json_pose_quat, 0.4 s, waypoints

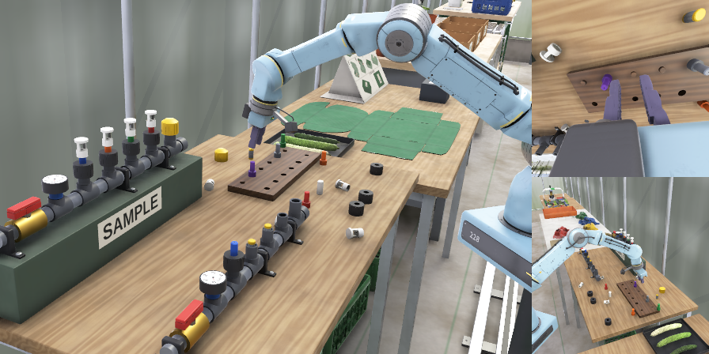R 575 -443 91, 15 -15 -98, -70 -71 0, 25. Base. Camera 1078 882 571, -35 -86 -37, -93 36 5
{"arm": {"position": [0.575, -0.443, 0.091], "rotation": [0.040, 0.920, -0.376, 0.101], "gripper": 0.025}, "base": [0.000, 0.000, 0.000]}

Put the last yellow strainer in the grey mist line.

{"arm": {"position": [0.542, -0.549, 0.071], "rotation": [0.050, 0.917, -0.375, 0.126]}}
